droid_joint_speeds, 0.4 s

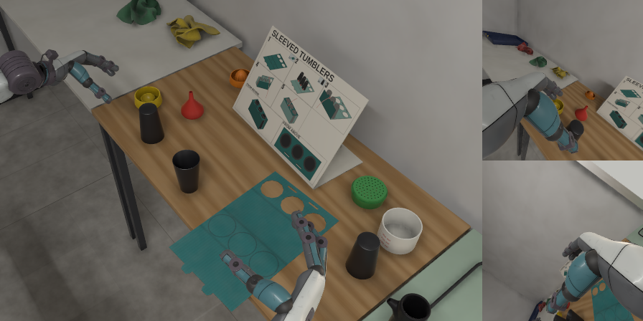R joints 48 40 3 135 63 -44 89, 636 -167 426, 24 97 4, 96 -25 10, 112, tips 22 -8 153, 30 123 155, 6 125 154. L joints 42 75 -5 98 59 -45 83, 789 608 218, 58 -48 -66, -64 -77 0, 112, tips 22 8 153, 30 -124 155, 6 -125 154. Torso joints 410. Base. Camera 287 -484 1125, 46 50 -73, 73 -68 0

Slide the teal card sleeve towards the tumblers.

[0.11, -0.24, -0.43, 0.04, -0.93, -0.49, 0.26, 0.31, 0.001, 0.029, 0.001, 0.000, -0.026, 0.001, 0.000, -0.027, 0.000, 0.12, -0.33, -0.20, -0.11, -0.34, 0.06, 0.00, 0.31, 0.001, -0.029, 0.001, 0.000, 0.026, 0.001, 0.000, 0.027, 0.000, 0.000, 0.000, 0.000, 0.000]
